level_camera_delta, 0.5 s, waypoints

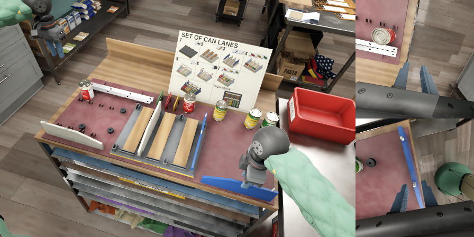R 268 652 321, 0 100 0, -26 0 -97, 30. L -474 561 828, 0 100 0, -96 0 27, 26. Camera 756, 5 75 66, 100 -7 0

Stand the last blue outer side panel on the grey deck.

R500566500500500500500 L500500500500500500500
